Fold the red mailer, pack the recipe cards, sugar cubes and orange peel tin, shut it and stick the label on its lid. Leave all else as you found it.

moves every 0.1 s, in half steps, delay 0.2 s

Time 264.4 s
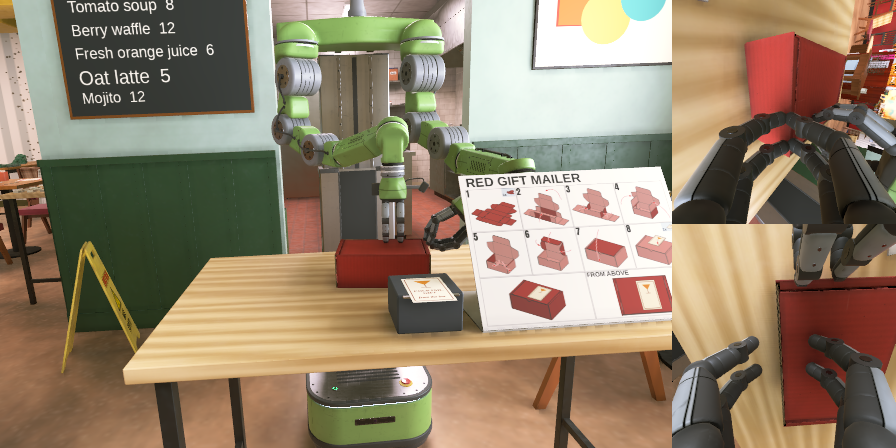C512 R541568521499600496488496401054t518465646i518535647m482534647r482465646e494515583 L564571509423563509437423508000t518508647i518496645m482500644r482512649e589514574

R498504500
R498502500m500503500
R496498498
R496496498m500501500
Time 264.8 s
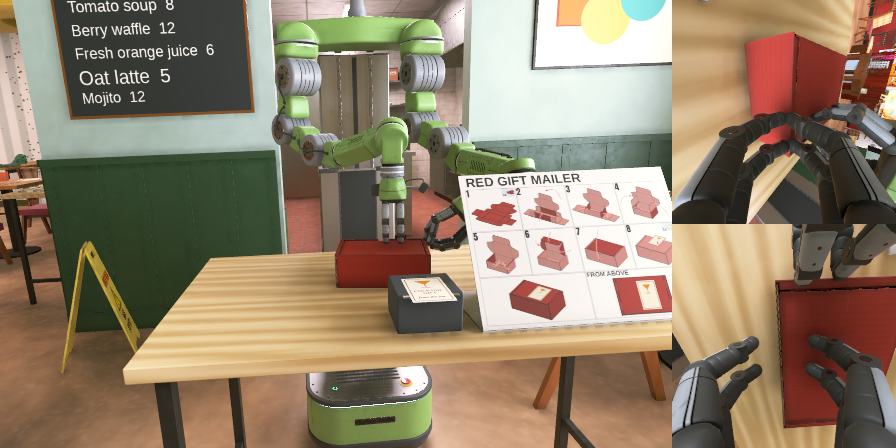C512 R541569521500600496488496401054t518465646i518535646m482534646r482465646e494515583 L564571509423563509437423508000t518508647i518496645m482500644r482512649e589514574

R498494498
R498492498i500501500
R498490498
R498486498
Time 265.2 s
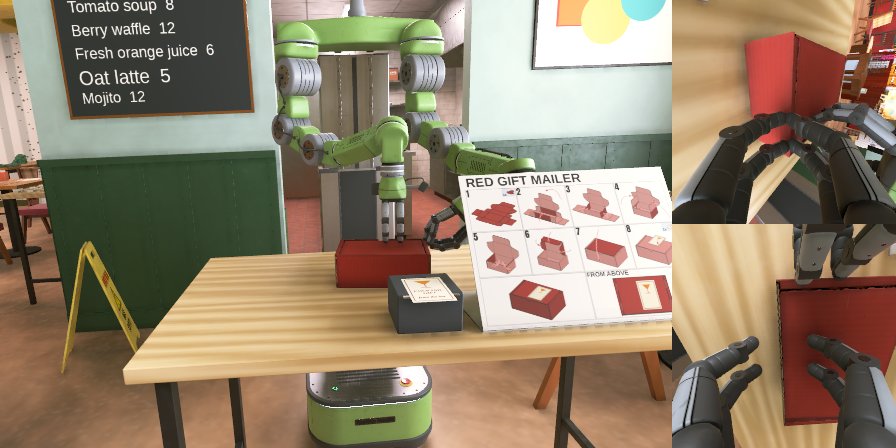C512 R541568521499600496488496401053t518465646i518534647m482536646r482465646e494515583 L564571509423563509437423508000t518508647i518496645m482500644r482512649e589514574

R496484498
R496488498
hold
hold
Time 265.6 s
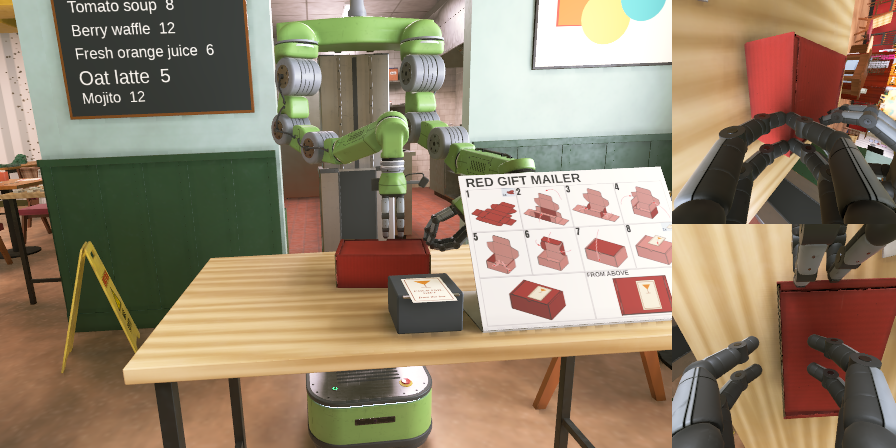C512 R541565521500600496488496401053t518465646i518534647m482536646r482465646e494513583 L564571509423563509437423508000t518508647i518496645m482500644r482512649e589514574

hold
R467468487504502498500i500501500 L494514506
R434438477510506497500 L500502504
R410444471512508495500 L506484504
R396466468512508495500 L515468507498500494500t501492497m500502499r500484493
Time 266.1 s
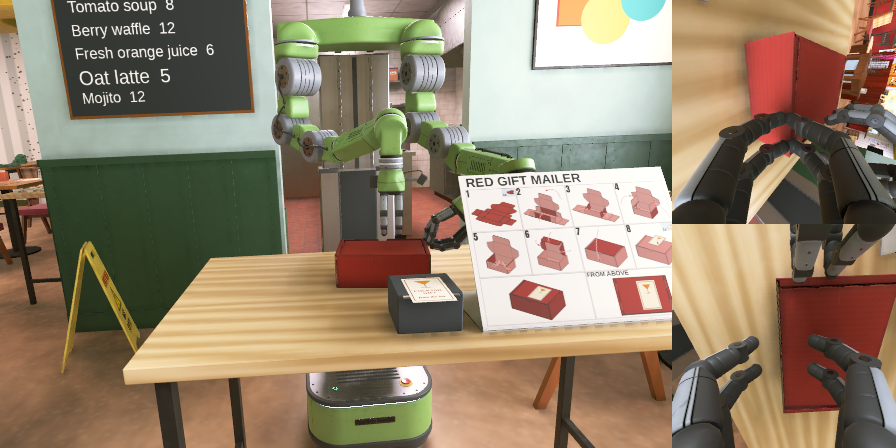C512 R540564521499600497488497401053t518465646i518535647m482536646r482465646e494512583 L564571509423563509437423508000t518508647i518496645m482500644r482512649e589514574

R392480468510508497500 L527456510500498474500t500498498i500502498m500499499r500492495
R392488470510508499500 L535456515502498454500t500507499i500493500m500490501r500504497
R390492467510508499500 L539460519500498444500t500513500i500487501m500485502r500512499e478482528
R391492463510506499500 L539464519501498442500t500512500i500487501r500513500e476488526
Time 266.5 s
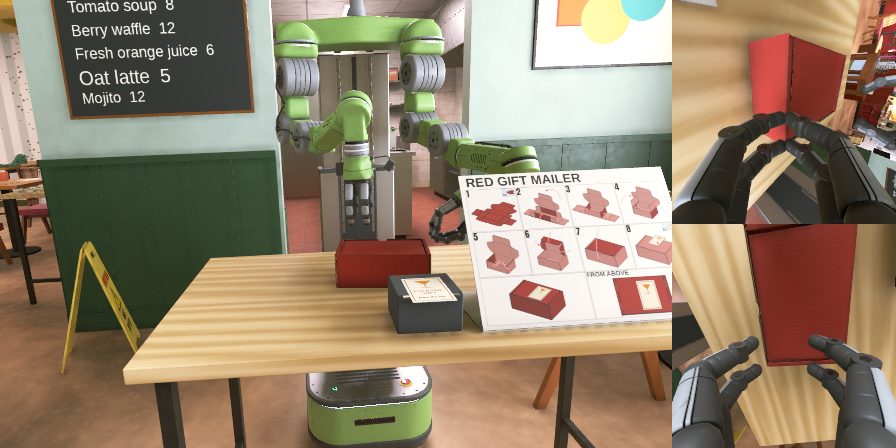C512 R517553513504600506482507402054t518465646i518535647m482536646r482465646e488505580 L568565509429570509430429507000t518506647i518494646m482496645r482507648e588510577

R393496463512506499500 L541470519501498442500t500508501i500491501
R393498461510508499500 L542476523501498442500m500496500
R395502460510508499500 L542478525501496442500e476506524
R395504460510508499500 L540480525500496444500
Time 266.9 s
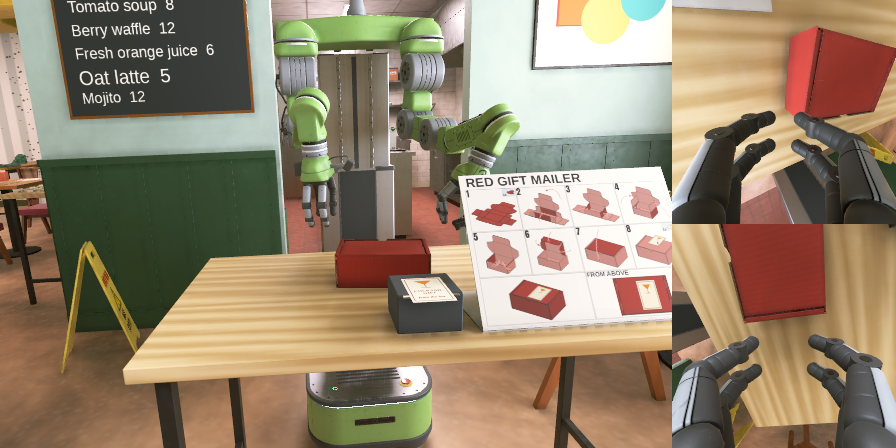C512 R494551505507599515477516404054t518465646i518535647m482536646r482465646e482501572 L578558514464593507407464505021t518519646i518482646m482482647r482518647e583507584

R397508460510508499500 L525488518501498464500
R397512456510506499500
R397516454510506501500 L502500502
R399516454508508501500
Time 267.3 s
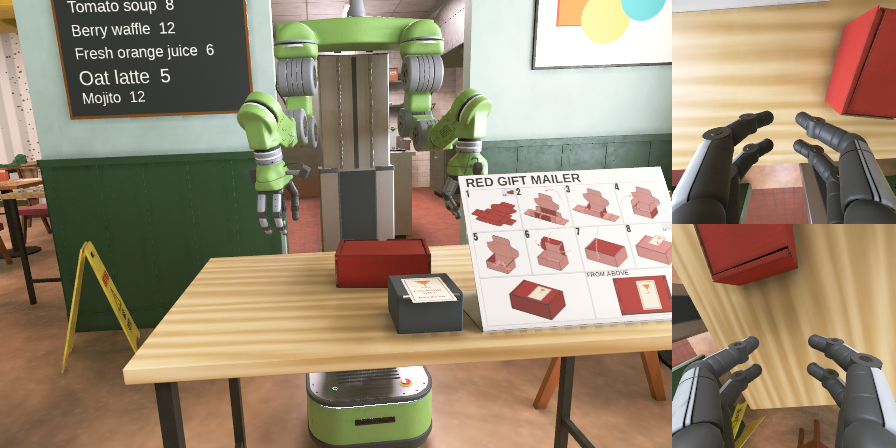C512 R471553496510597524471526408054t518465646i518535647m482536646r482465646e473497558 L586554518500600506400500503024t518520647i518480647m482480647r482520647e579508589

R405516456508508501500
R411514461508506501500
R442506475
R479500490
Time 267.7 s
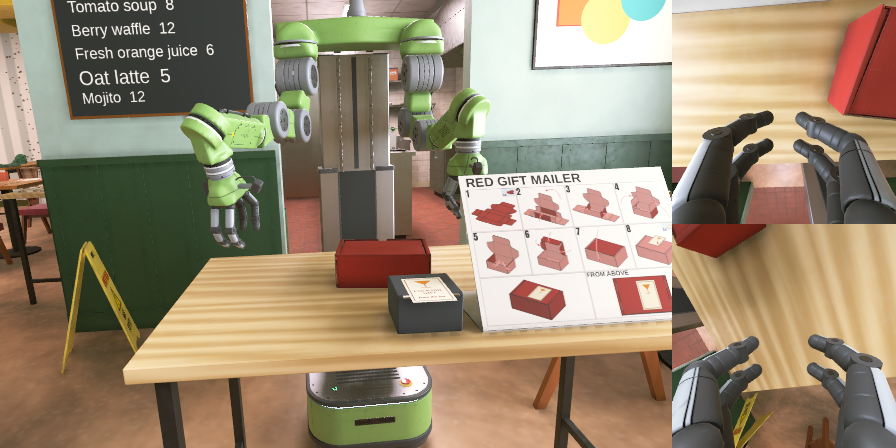C512 R448557486514594532467535412054t518465646i518535647m482536646r482465646e461492541 L587554518501600507400501503024t518520647i518480647m482480647r482520647e579508589

hold
hold
hold
hold
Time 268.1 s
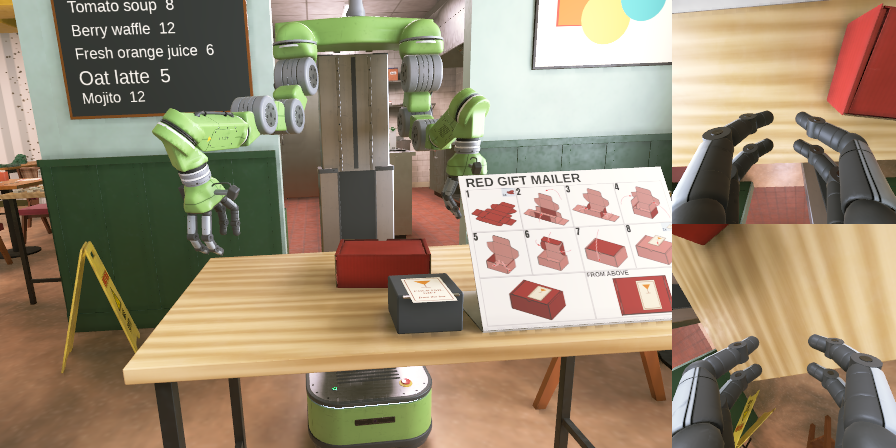C512 R440558483514593534466537413054t518465646i518535647m482536646r482465646e456490535 L586554518501600507400501503024t518520647i518480647m482480647r482520647e579508589

R502500502 L500500500
R504498506 L502502500
R506496506
hold
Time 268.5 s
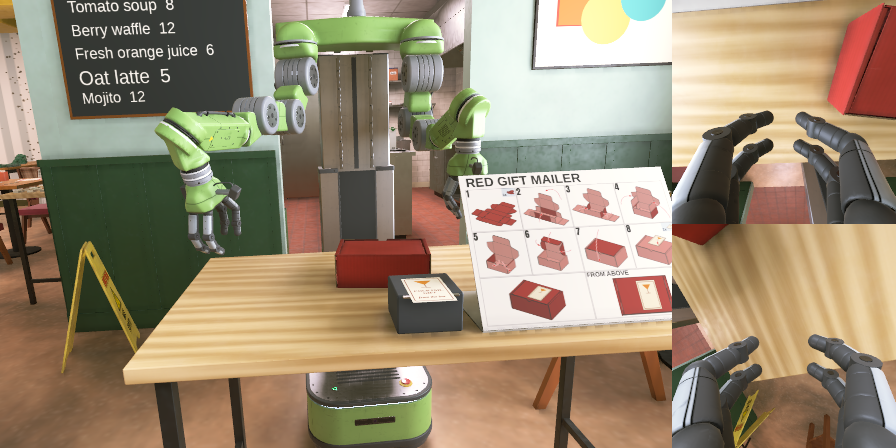C512 R441558483513593533466536413054t518465646i518535647m482536646r482465646e456490535 L587554518501600507400500503024t518520647i518480647m482480647r482520647e579508589

hold
hold
hold
B504502505
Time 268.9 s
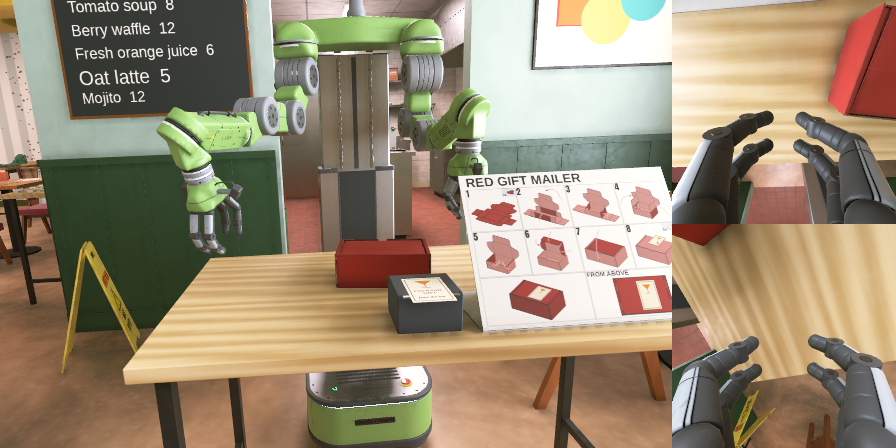C512 R441557483513593533466536413054t518465646i518535647m482536646r482465646e456490536 L587555518501600507400500503024t518520647i518480647m482480647r482520647e579508589

B512507515
B522514529
B531521541
R511500495 B538526551
